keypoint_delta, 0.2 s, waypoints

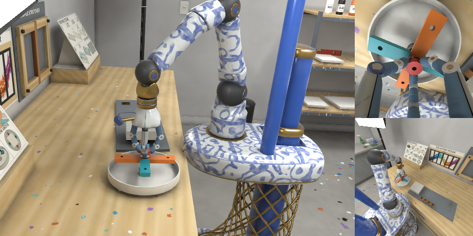R -62 514 974, 1 100 0, 1 0 100, 24, tips 0 -19 146, 18 11 146, -18 10 146. Base. Camera 1475, 3 38 93, 100 -8 0

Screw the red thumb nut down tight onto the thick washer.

R500502500486501519511500483t500507497i491495496m509495496 B500500500
